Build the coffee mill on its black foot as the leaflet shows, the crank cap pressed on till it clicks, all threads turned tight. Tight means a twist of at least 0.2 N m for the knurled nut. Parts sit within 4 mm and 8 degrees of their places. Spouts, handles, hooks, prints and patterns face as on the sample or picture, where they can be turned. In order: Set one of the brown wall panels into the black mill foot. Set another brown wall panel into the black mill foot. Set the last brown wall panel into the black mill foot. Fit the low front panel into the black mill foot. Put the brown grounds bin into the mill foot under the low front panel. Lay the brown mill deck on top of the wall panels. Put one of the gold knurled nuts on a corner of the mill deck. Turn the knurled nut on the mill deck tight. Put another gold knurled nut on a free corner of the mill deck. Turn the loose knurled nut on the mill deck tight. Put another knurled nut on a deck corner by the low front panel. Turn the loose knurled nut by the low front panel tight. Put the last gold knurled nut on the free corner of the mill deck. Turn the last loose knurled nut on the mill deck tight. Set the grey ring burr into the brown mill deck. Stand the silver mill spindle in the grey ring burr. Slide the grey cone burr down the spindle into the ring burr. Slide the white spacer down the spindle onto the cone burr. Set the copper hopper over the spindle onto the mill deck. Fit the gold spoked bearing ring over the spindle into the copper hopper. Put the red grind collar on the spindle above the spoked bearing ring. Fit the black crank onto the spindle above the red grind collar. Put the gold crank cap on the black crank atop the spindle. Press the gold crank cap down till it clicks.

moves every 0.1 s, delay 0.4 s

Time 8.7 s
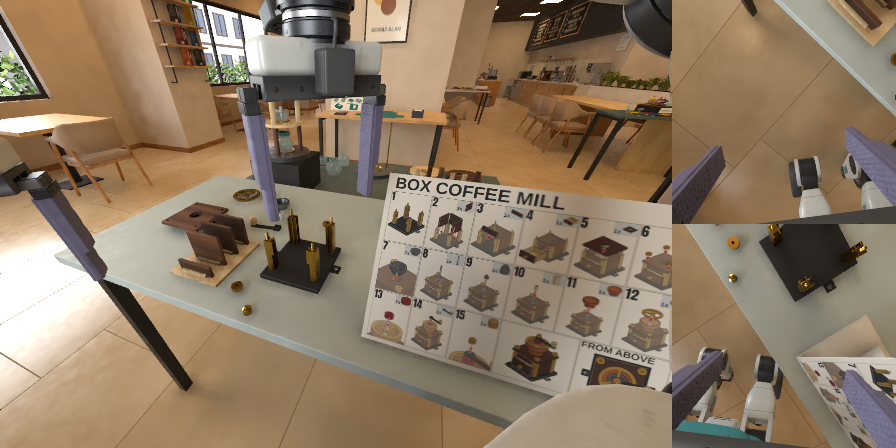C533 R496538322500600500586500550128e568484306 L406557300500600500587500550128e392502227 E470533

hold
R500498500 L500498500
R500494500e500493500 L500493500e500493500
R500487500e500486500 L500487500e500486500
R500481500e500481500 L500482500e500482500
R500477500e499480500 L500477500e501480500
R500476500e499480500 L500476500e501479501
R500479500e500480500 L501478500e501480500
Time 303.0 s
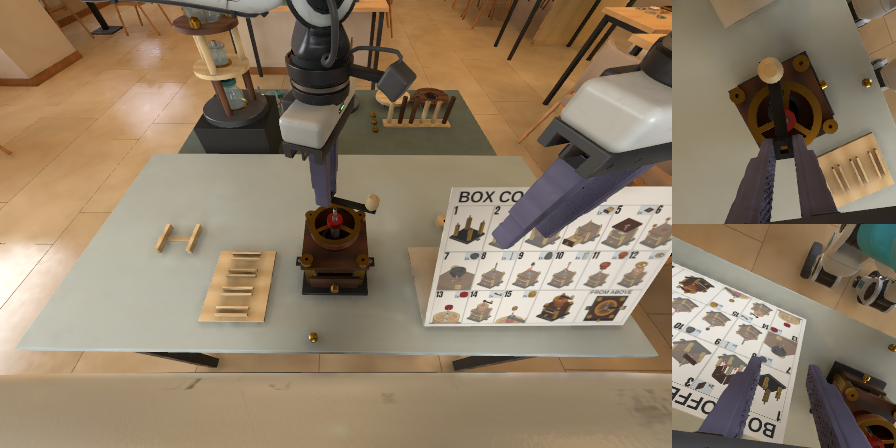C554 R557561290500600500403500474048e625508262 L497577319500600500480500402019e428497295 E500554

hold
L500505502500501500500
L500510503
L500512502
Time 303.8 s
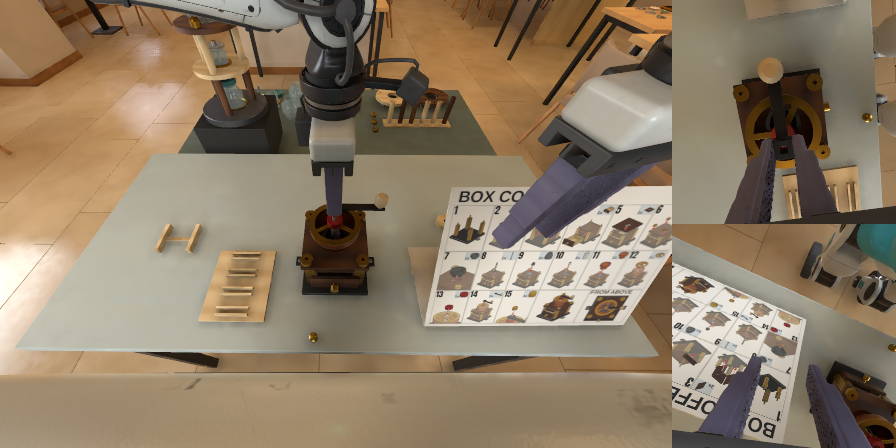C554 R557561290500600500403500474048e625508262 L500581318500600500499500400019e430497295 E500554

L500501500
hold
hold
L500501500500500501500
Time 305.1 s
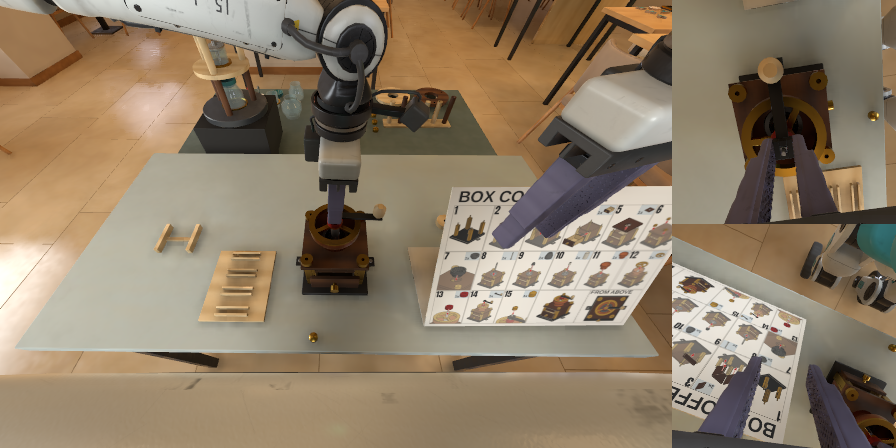C554 R557561290500600500403500474048e625508262 L499586318495600500499500400019e434498297 E500554

L500500500500500501500
L500501500
hold
hold
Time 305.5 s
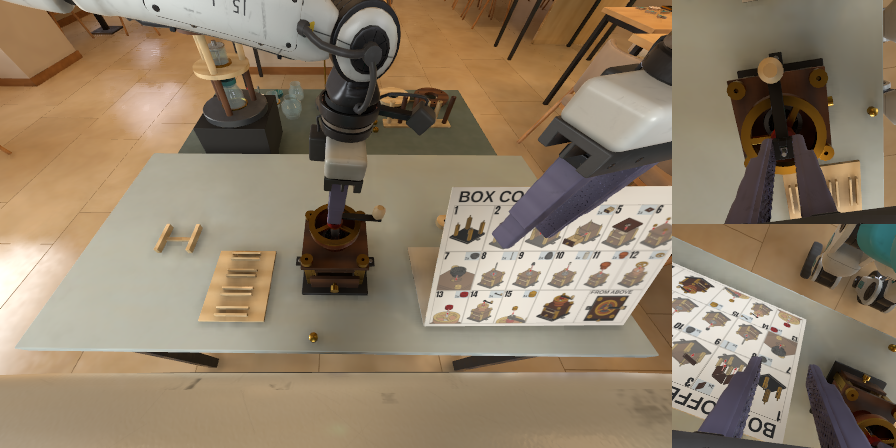C554 R557561290500600500403500474048e625508262 L499586318490600500499500400019e437498297 E500554

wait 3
R489510497500500500490 L499489500
R477520495 L495478499
R470527493 L480480498500500499500
R465530492 L465488495500500498500
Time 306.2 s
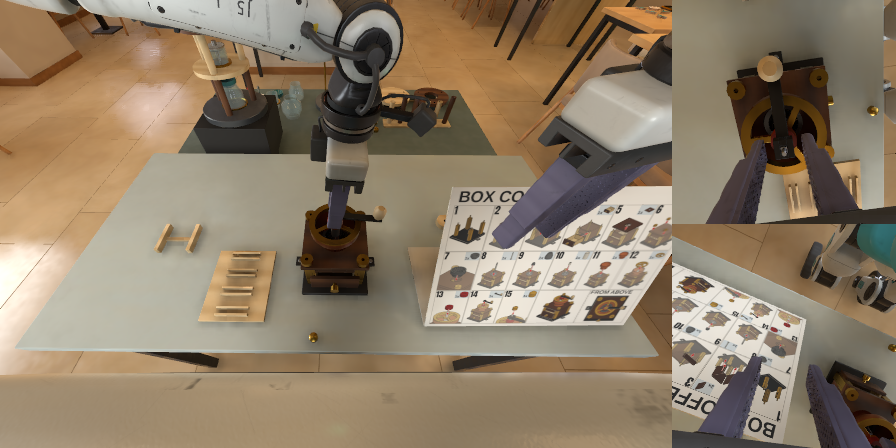C554 R557561290500600500403500474048e625508262 L499586318490600500499500400038e437498297 E500554

R463532492 L457498494500500498500
R463532491e469495531 L454507494499500498500
R463532491e465497532 L454512494499500498500
R463532492e462501532 L454513494500500498500
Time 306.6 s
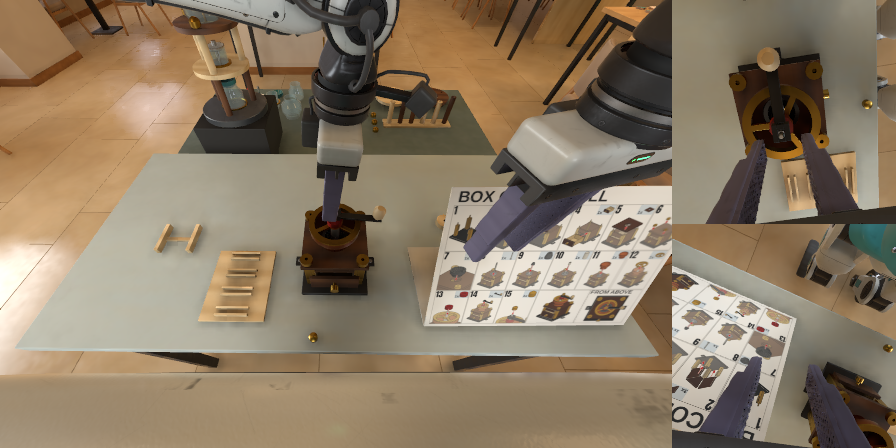C554 R547570288501600500403501474038e618506273 L493579317491600501499500400038e427494293 E500554

R463532492 L453512494500500498500
R464532492500501501500 L454511493499500498500
R464532492 L454511493499500498500
R464532492 L455512494
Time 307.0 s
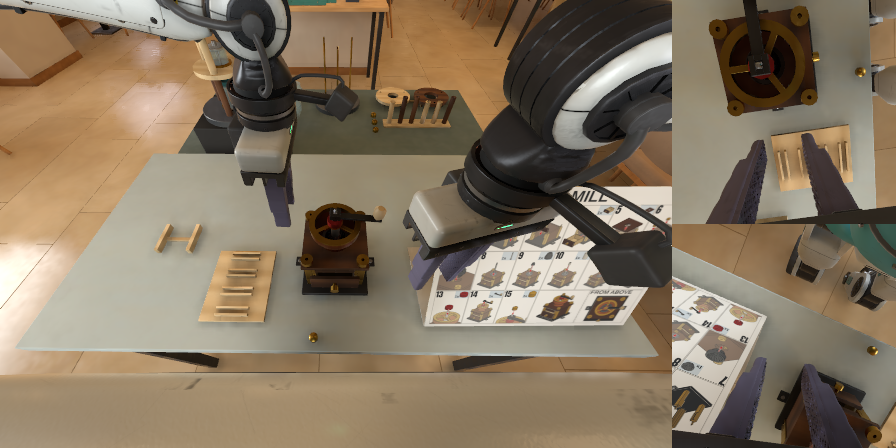C554 R530585284501600500403501474038e602506287 L473582314495600500499500400038e406497287 E500554

R464532491 L462514495500500499500
R464532492 L471514496500500499500
R464531492 L484509498
R464531492e455518506
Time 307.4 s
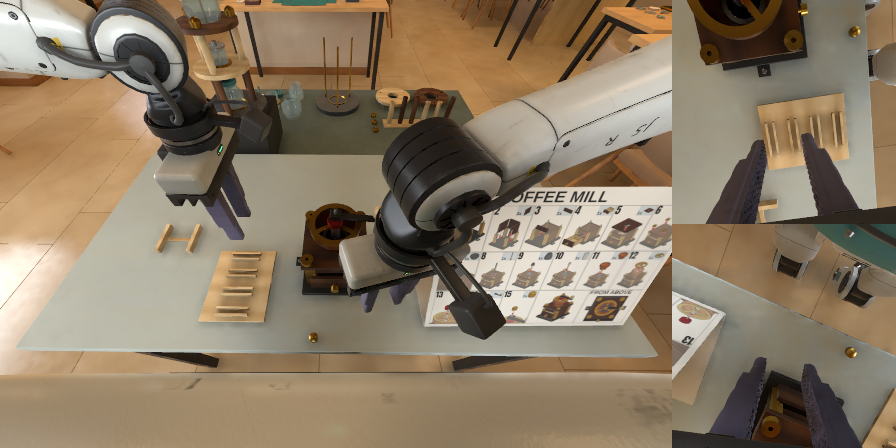C554 R514600280501600499403500475038e581511299 L452588311499600500499500400038e386504276 E500554

R469528493 L500500500
R475522494
R486512497
R496503499
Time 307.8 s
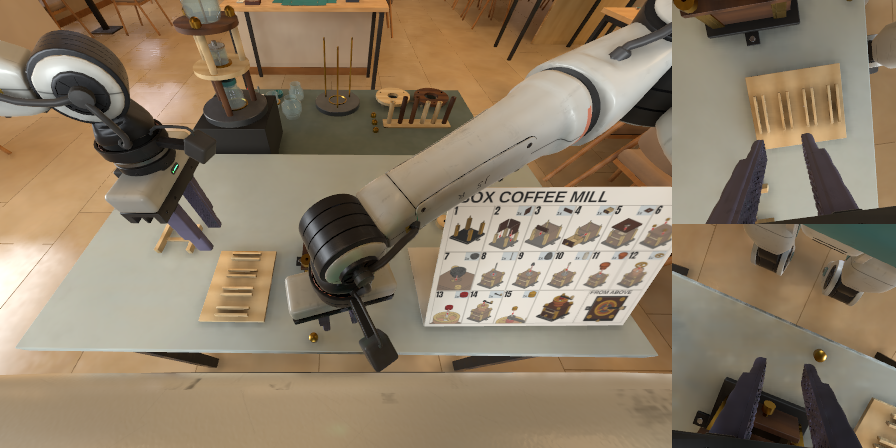C554 R498614276501600499403500475038e559520304 L442592310500600500498500400038e380509270 E500554

hold
hold
hold
hold
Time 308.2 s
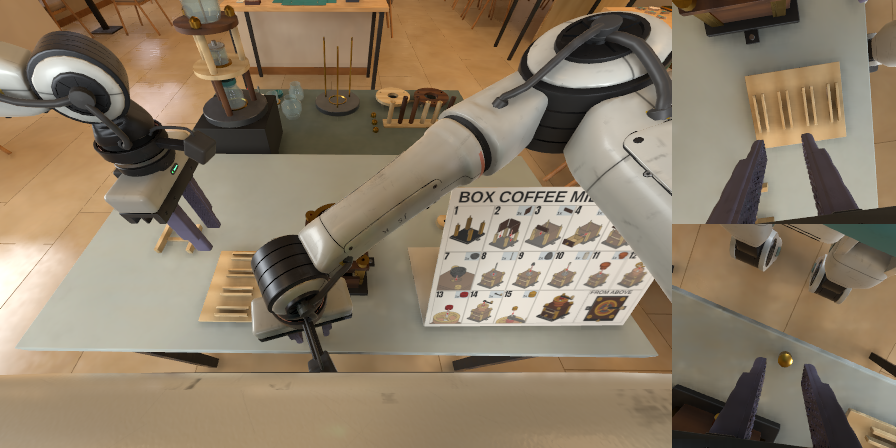C554 R489622274500600499403500475038e551524304 L442592310500600500498500400038e380508270 E500554

R500500501
R501500502 L500500501
hold
L500500500
hold
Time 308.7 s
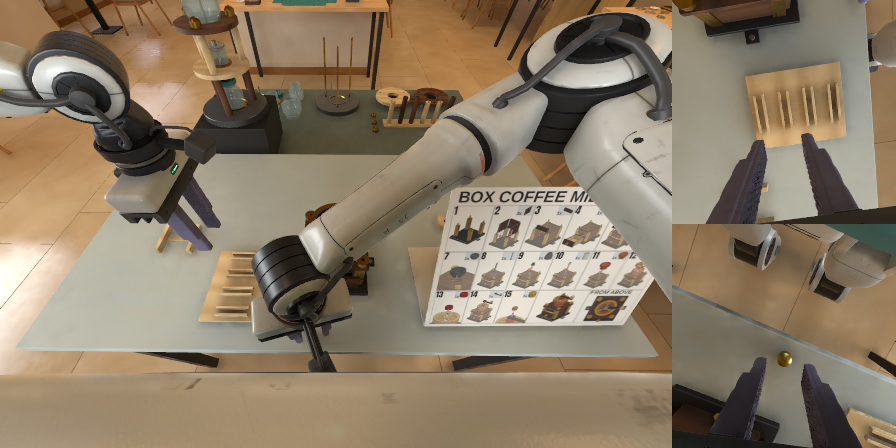C554 R489622274500600500403500475038e551524304 L442592310500600500499500400038e380508270 E500554

hold
R499511498
R498523497501501500500
R499525498
R500520499500500500500
R500512500
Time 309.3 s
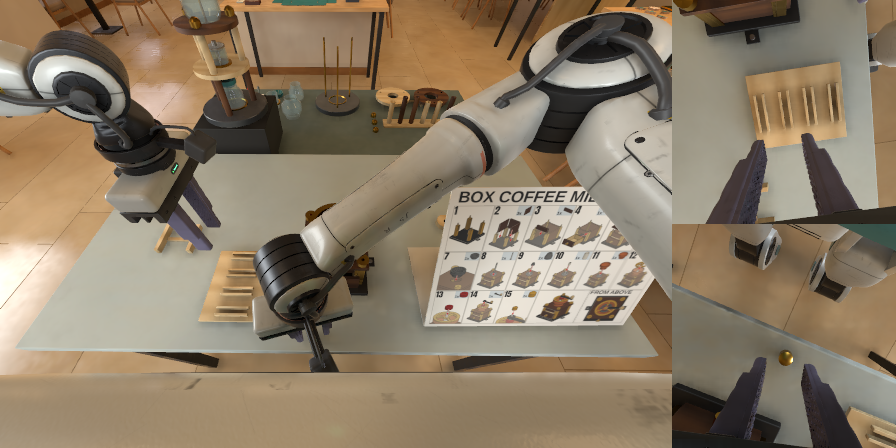C554 R489622275500600500403500475038e551525304 L442592310500600500499500400038e380508270 E500554

hold
hold
R500500499500500500462
hold
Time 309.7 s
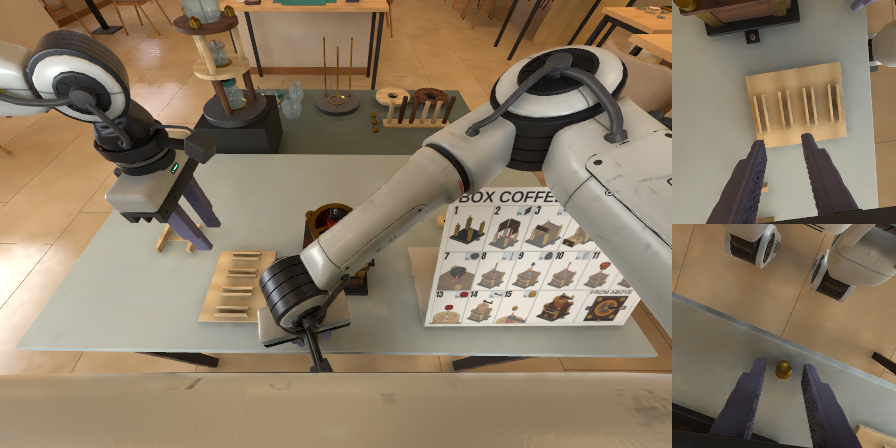C554 R489632274500600500403500475038e548531304 L442592310500600500499500400038e380508270 E500554

hold
hold
hold
hold
hold
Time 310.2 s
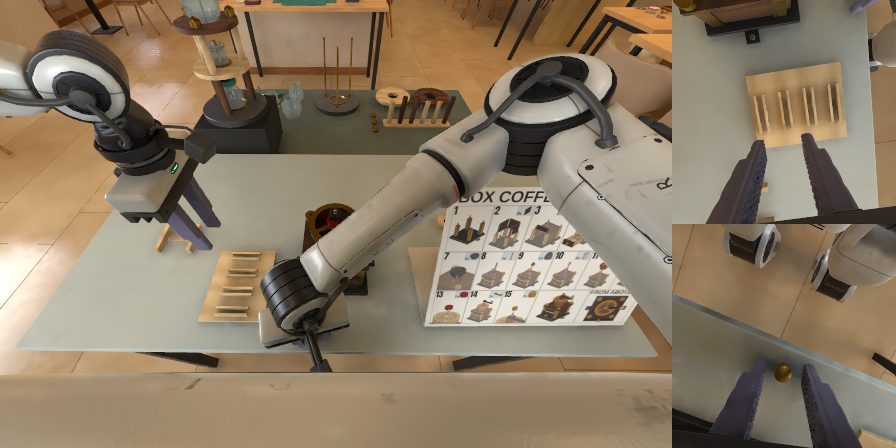C554 R489633274500600500403500475031e548531304 L442592310500600500499500400038e380508270 E500554

hold
R501484503
R502467507
R503458514
R505454521
R506453526
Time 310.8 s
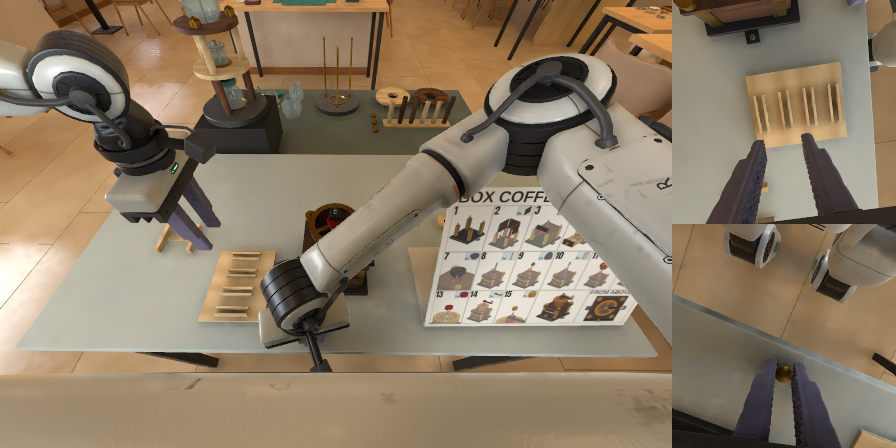C554 R489632274500600500403500475017e549529304 L442592310500600500499500400038e380508270 E500554

R507454527
R507454526
R507454527
R507456530
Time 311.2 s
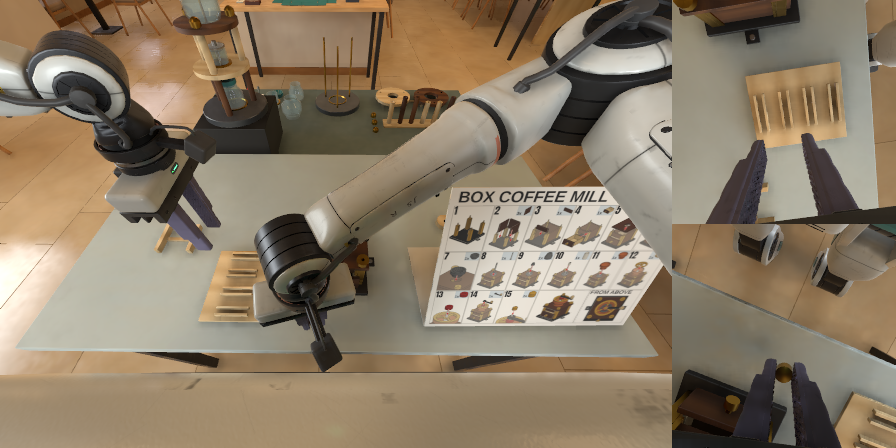C554 R490612281500600500403500475017e559518304 L442592310500600500499500400038e380508270 E500554

R508459532500499500500
R509466538
R510474543e508492496
R510486542
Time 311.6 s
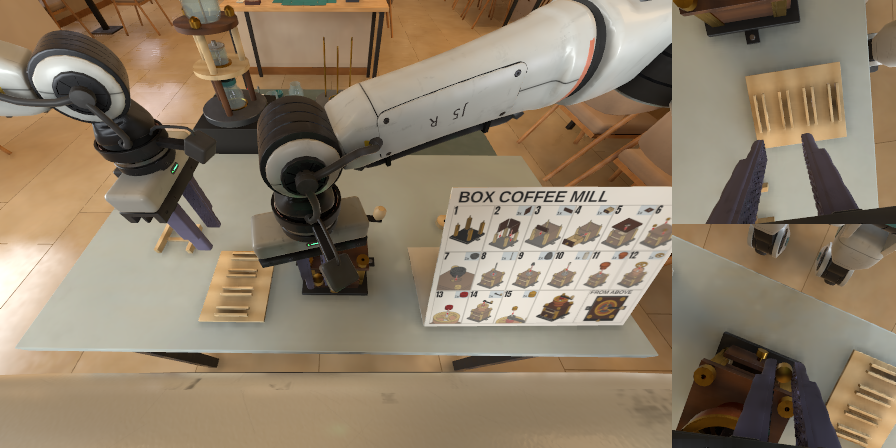C554 R493592294500600500403500475017e568509301 L442592310500600500499500400038e380508270 E500554

R509497536
R506501521
hold
hold
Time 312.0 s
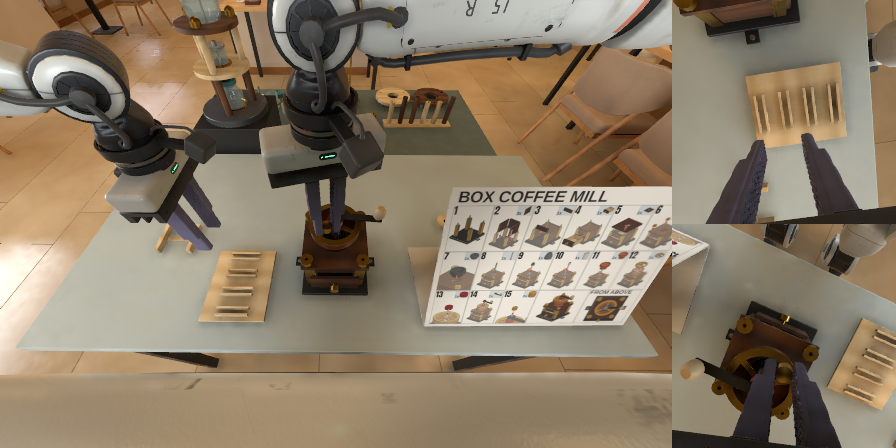C554 R498578311500600499403500474017e572507300 L442592310500600500499500400038e380508270 E500554

hold
hold
hold
R499500500
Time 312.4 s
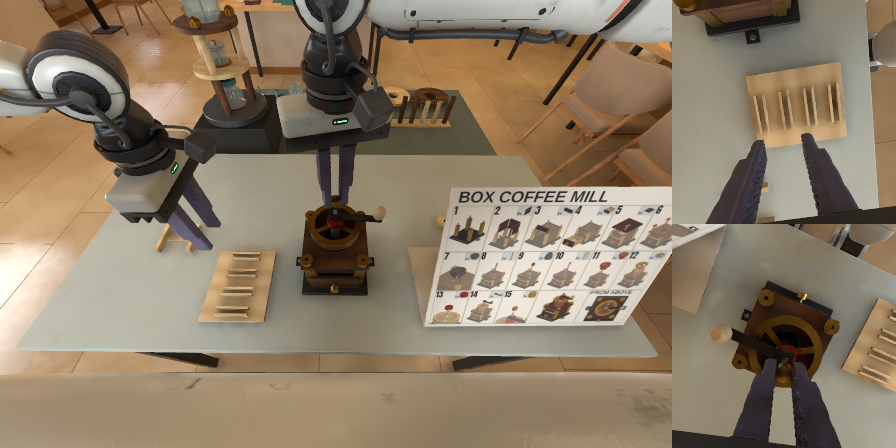C554 R500578318500600500403500474017e573508300 L442592310500600500499500400038e380508270 E500554

hold
R499501500
hold
hold
hold
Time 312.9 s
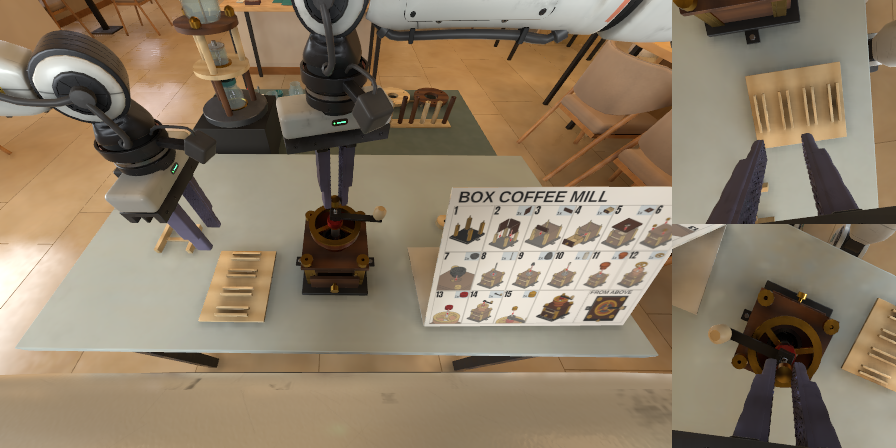C554 R499578318500600500403500474017e572508300 L442592310500600500499500400038e380508270 E500554

R501503498500499500500
R501507497
R501508498
R501508500
R500507500
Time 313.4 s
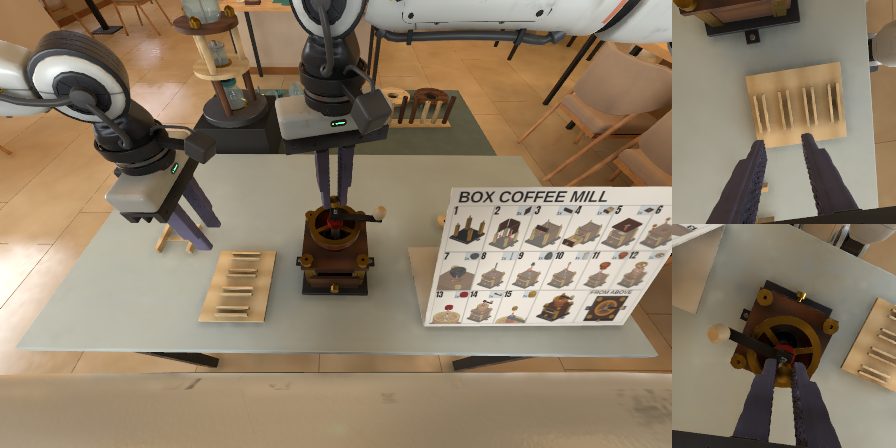C554 R499578318500600500403500474017e572508300 L442592310500600500499500400038e380508270 E500554

R500506500
R500504500
hold
hold
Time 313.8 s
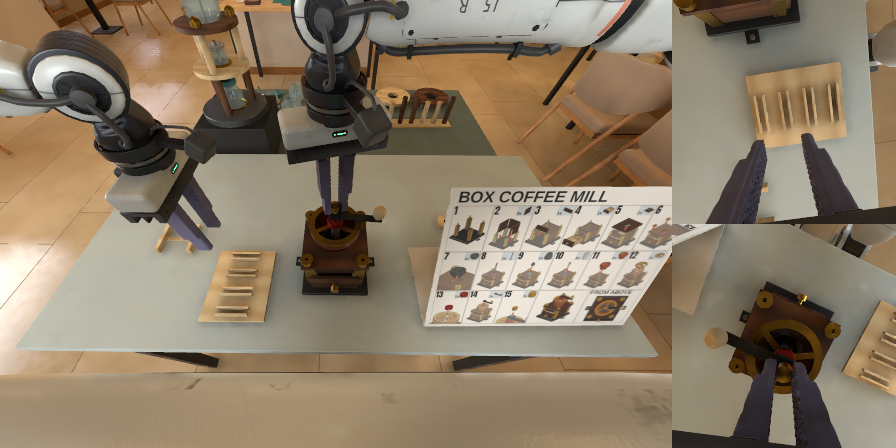C554 R500582318500600500404500474017e573509300 L442592310500600500499500400038e380508270 E500554

R500505500
R500508500
hold
R501508500499500499500
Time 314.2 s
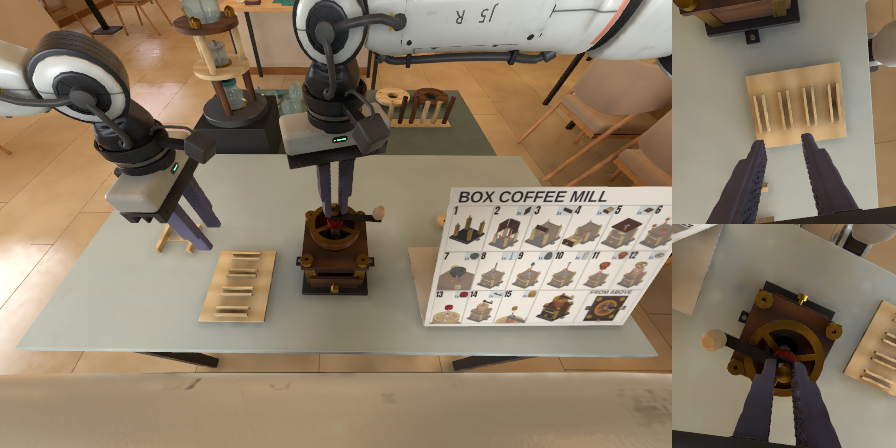C554 R500583318500600500404500474017e573510301 L442592310500600500499500400038e380508271 E500554

hold
hold
R500504500
R500501500
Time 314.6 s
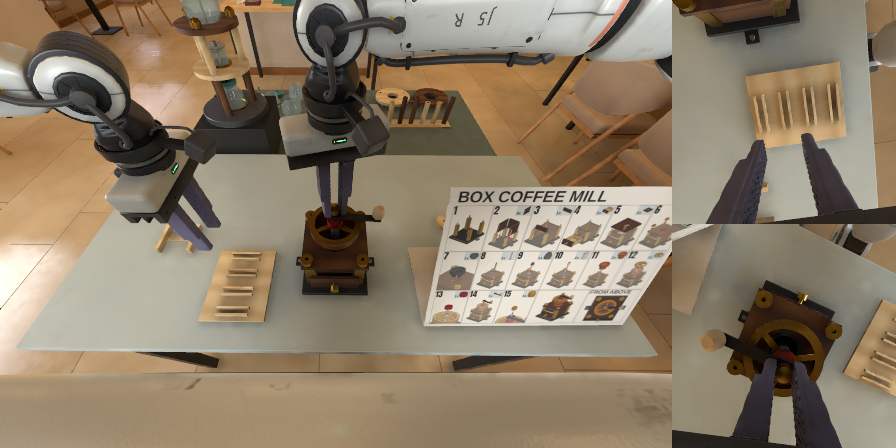C554 R500583318500600500404500474017e573510301 L442592310500600500499500400038e380508271 E500554

R500499500
R500497500
R500497500
hold
hold
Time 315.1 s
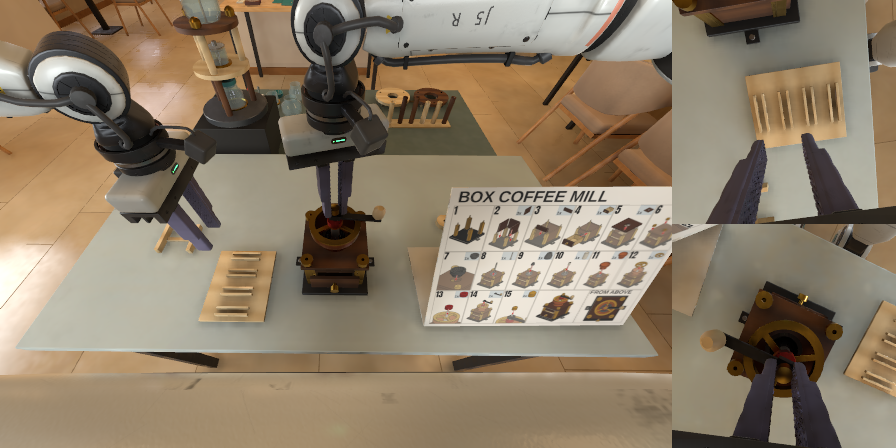C554 R500583318500600500404500474017e572510301 L442592310500600500499500400038e380508270 E500554

hold
R500500500500500500510
hold
hold
hold
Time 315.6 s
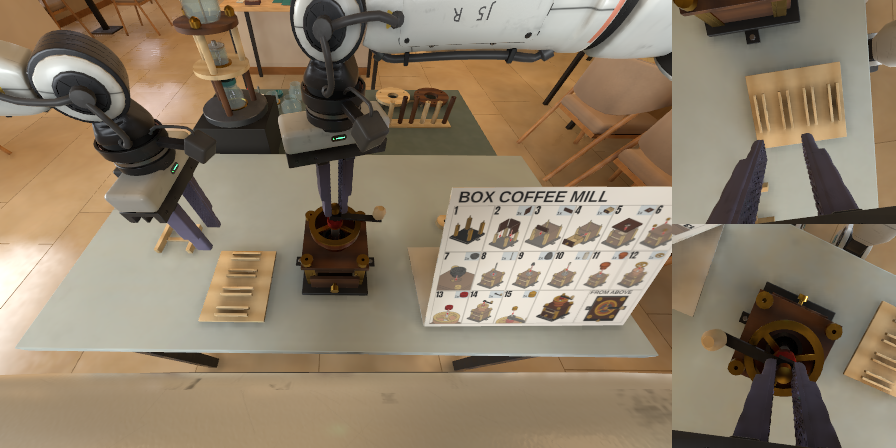C554 R500582318501600500404500474017e572510301 L442592310500600500499500400038e380508270 E500554

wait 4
R500499500
R500493500
R500488500
R500491500
hold
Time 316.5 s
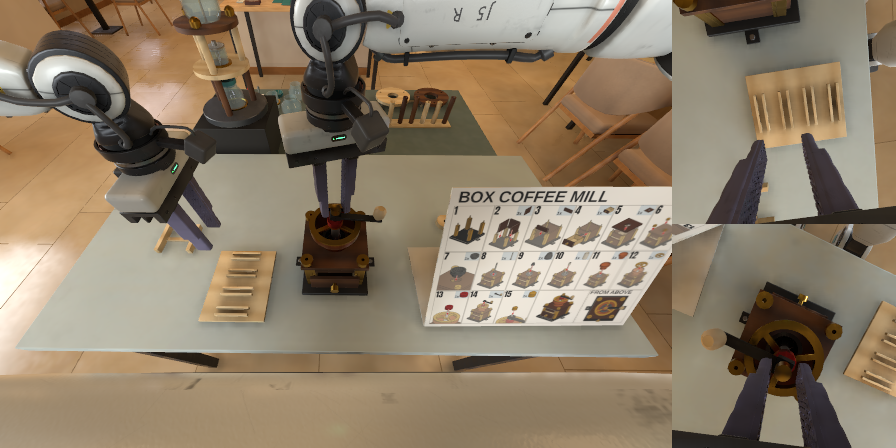C554 R500582318501600500404500474027e572510301 L442592310500600500499500400038e380508270 E500554

hold
R500500500500500500473
hold
hold
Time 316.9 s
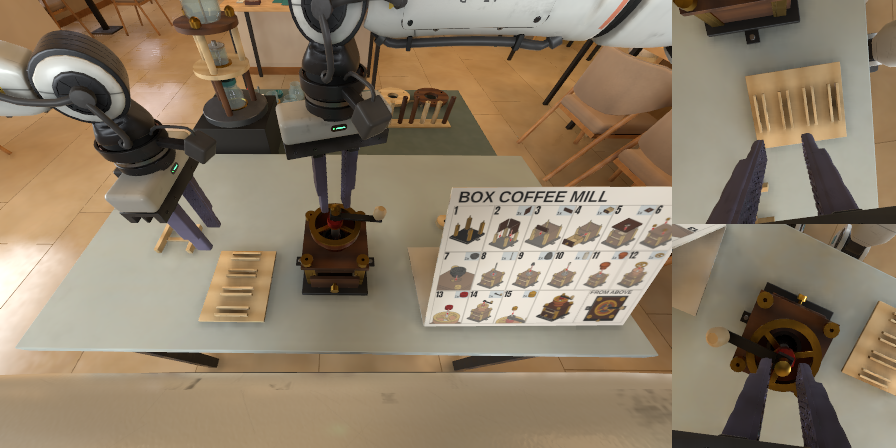C554 R500579318500600500404500474027e572508300 L442592310500600500499500400038e380508271 E500554

hold
hold
hold
hold
R500504500
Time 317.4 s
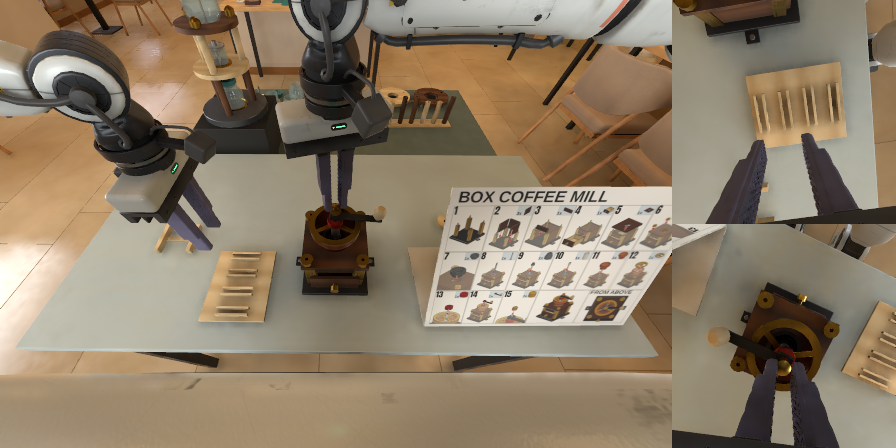C554 R500579318501600500404500474000e572508300 L442592310500600500499500400038e380508270 E500554

R500508500
R500509500
R501512500
R501515500
R502518500
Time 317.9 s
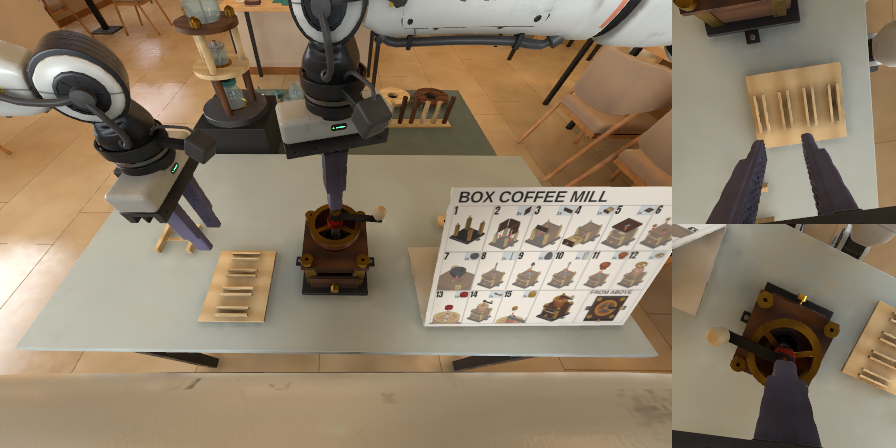C554 R500580318500600500404500474000e572509300 L442592310500600500499500400038e380508270 E500554

R502518500
hold
R502513500
R502508500
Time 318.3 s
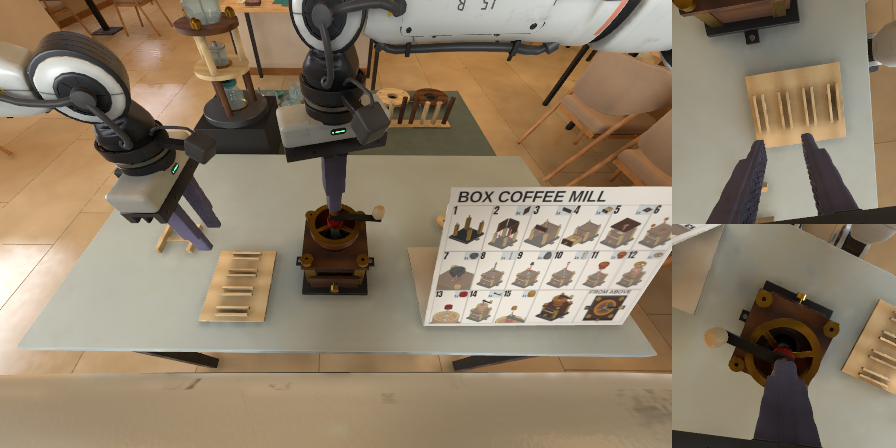C554 R499580318500600501404500474000e572509301 L442592310500600500499500400038e380508271 E500554

R501502500
R501497500499499500527
hold
R500498500
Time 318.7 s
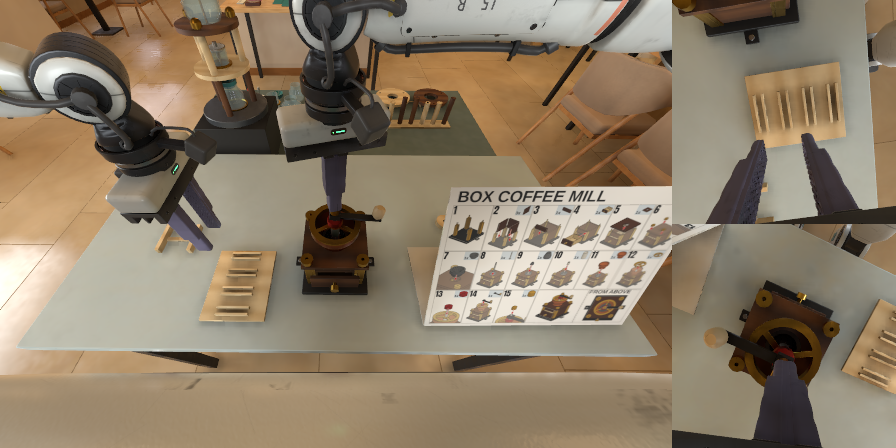C554 R499580318500600500404500474000e572509301 L442592310500600500499500400038e380508271 E500554

hold
R500499500
hold
R500501500
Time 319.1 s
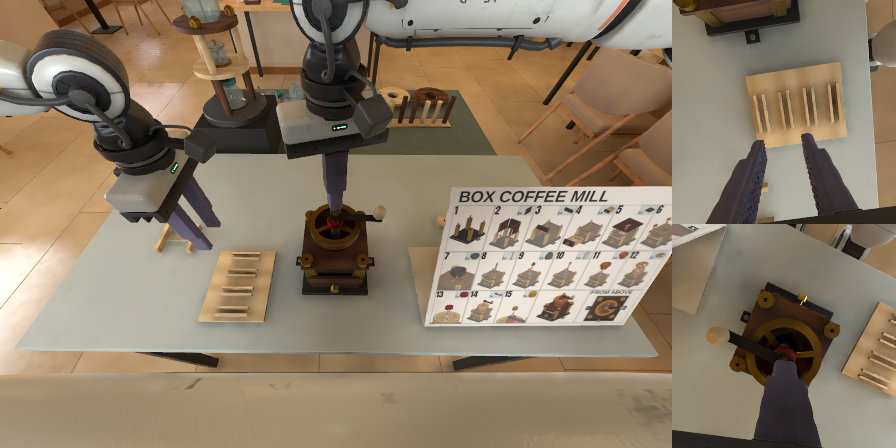C554 R500579318500600499404500473000e572509300 L442592310500600500498500400038e380508270 E500554

R500507500
R500512500
R500509500
hold
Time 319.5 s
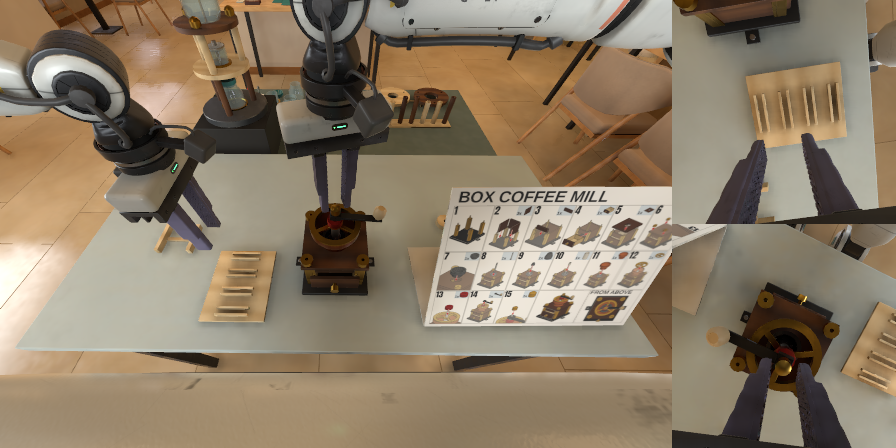C554 R500579318500600499404500473027e573509300 L442592310500600500499500400038e380508270 E500554

R500501499
R500501500500500500473
hold
hold
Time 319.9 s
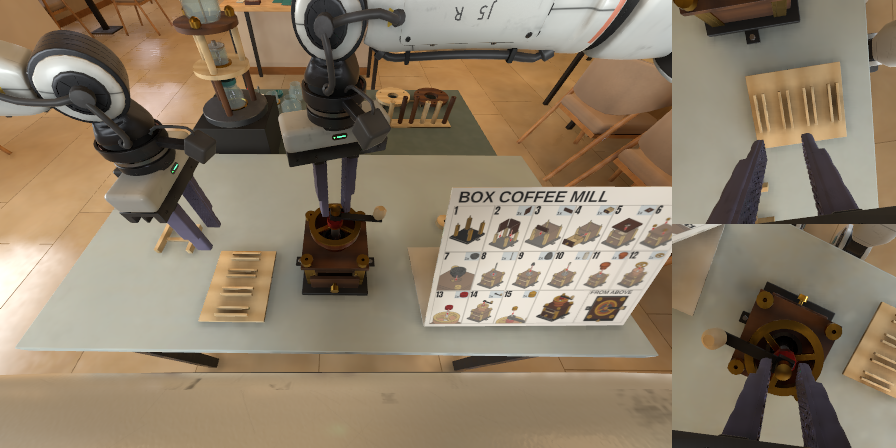C554 R500582318500600499404500473027e573510301 L442592310500600500499500400038e380508270 E500554

hold
hold
hold
hold
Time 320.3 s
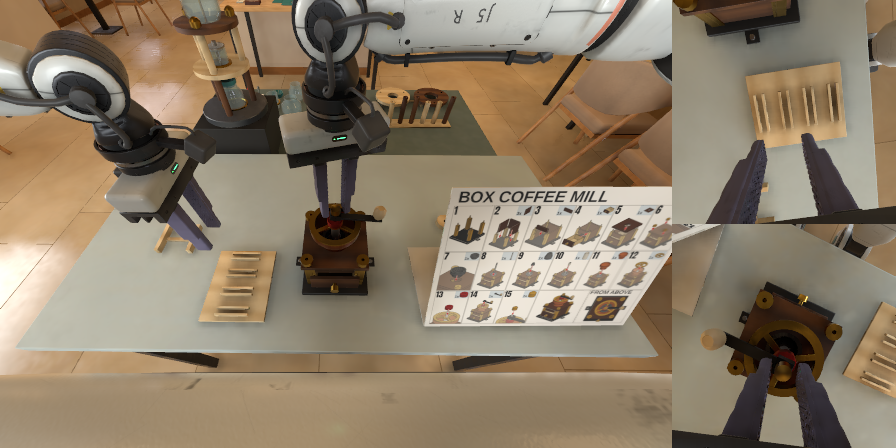C554 R500582318500600499404500473027e573510301 L442592310500600500499500400038e380508270 E500554

hold
R500499500
R500497500
hold
R500498500
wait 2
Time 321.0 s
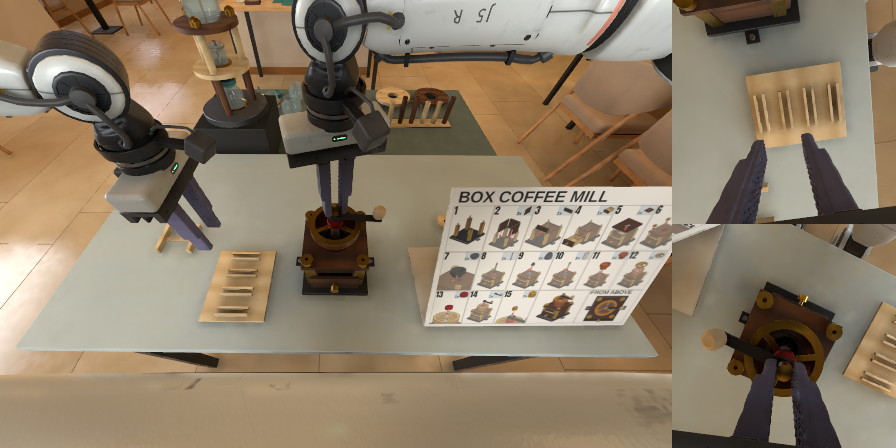C554 R500582318500600499404500473017e573510301 L442592310500600500499500400038e380508270 E500554

R499500500500501499500
R498500500500501498500
R498500500500500498500
R499501500500499498523
R499501500
hold
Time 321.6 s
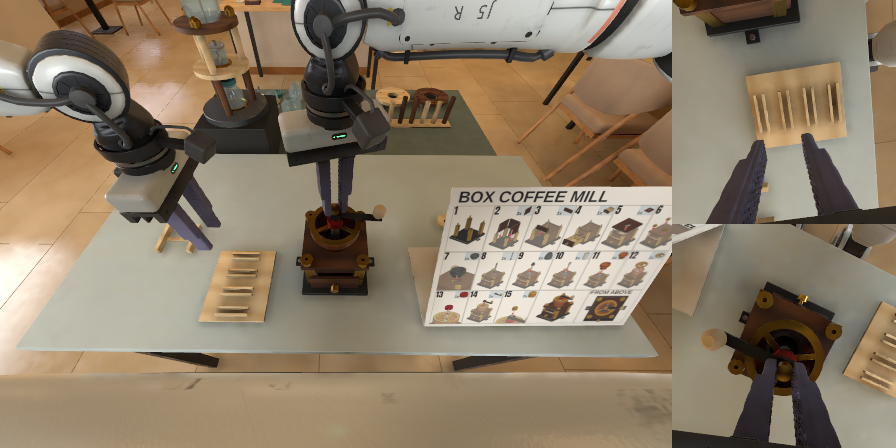C554 R499582318501600499404501474017e571510301 L442592310500600500499500400038e380508270 E500554

hold
hold
hold
hold
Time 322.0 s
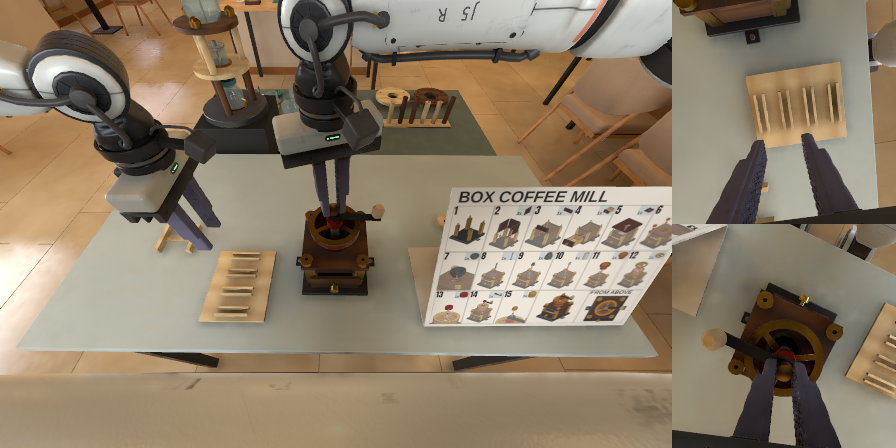C554 R499582318504600499404503473020e570510301 L442592310500600500499500400038e380508270 E500554

hold
R500488500
R500475499500500500540
R500469492
R500468485
R501472481
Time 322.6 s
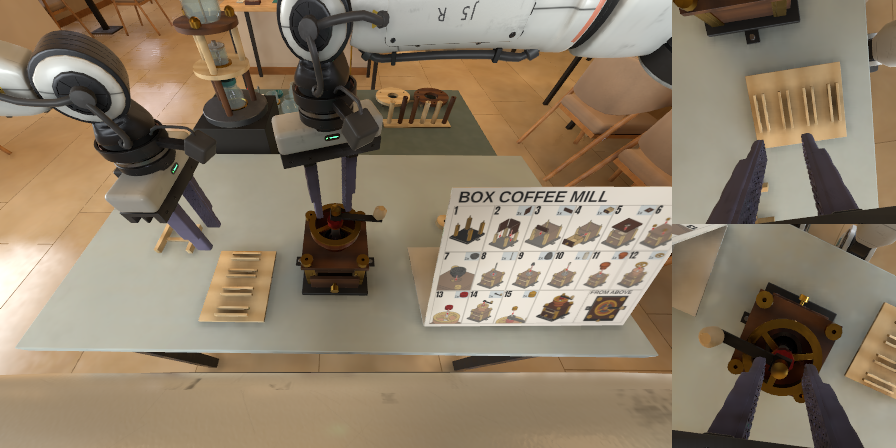C554 R499582318504600499404503473040e570509301 L442592310500600500499500400038e380508270 E500554

R500478481
R500488488
R500496496
hold
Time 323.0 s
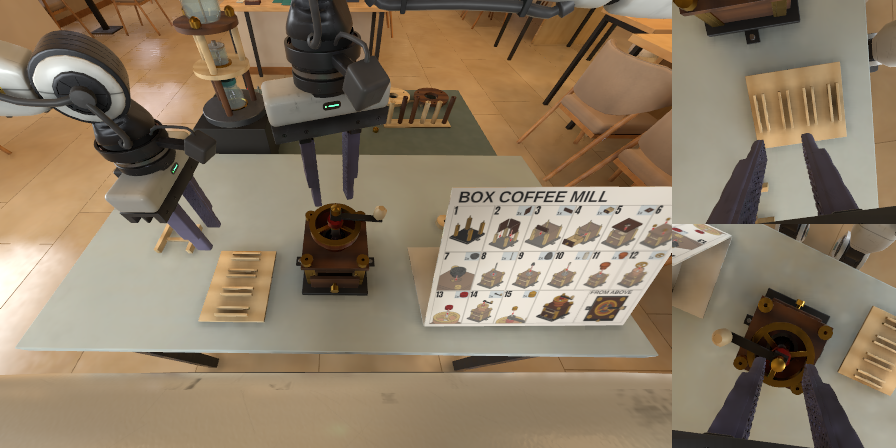C554 R499568313503600500404503473054e571502298 L442592310500600500499500400038e380508270 E500554

hold
hold
hold
hold
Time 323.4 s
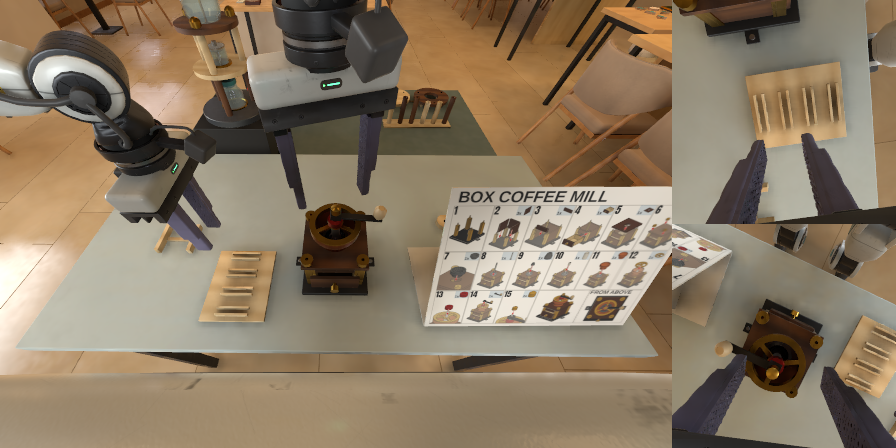C554 R499563309503600499404503473080e571500297 L442592310500600500499500400038e380508270 E500554

hold
hold
hold
hold
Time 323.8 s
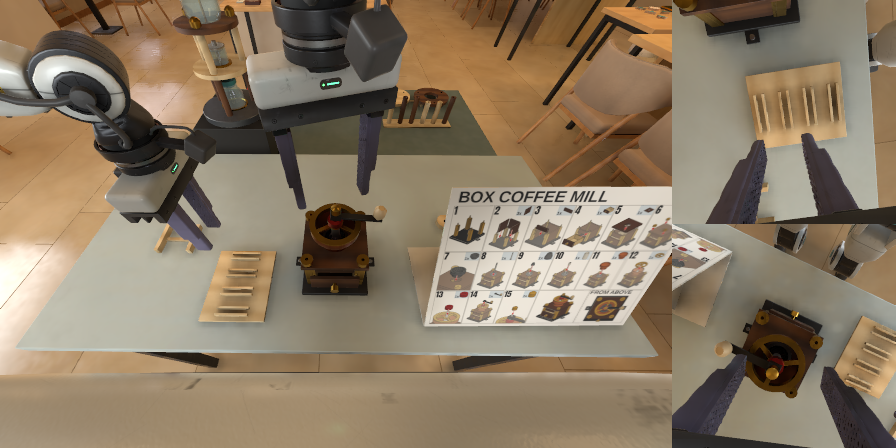C554 R499564309503600499404503473080e571500297 L442592310500600500499500400038e380508270 E500554

hold
hold
hold
hold
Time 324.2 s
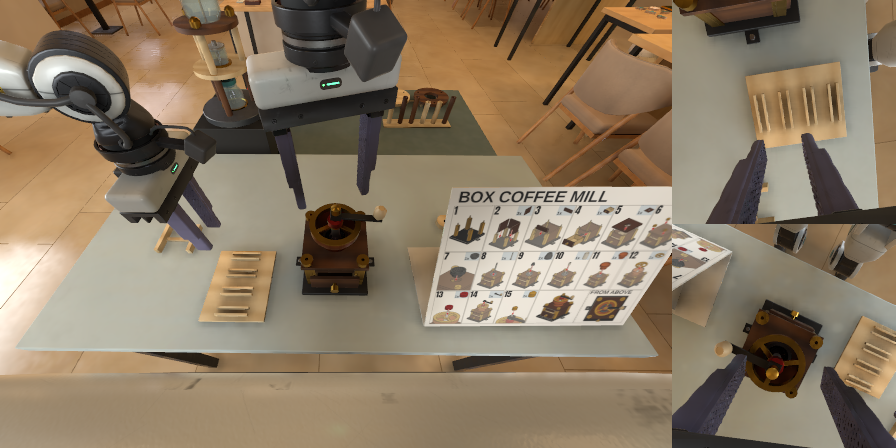C554 R499564309503600499404503473080e571500297 L442592310500600500499500400038e380508270 E500554

done
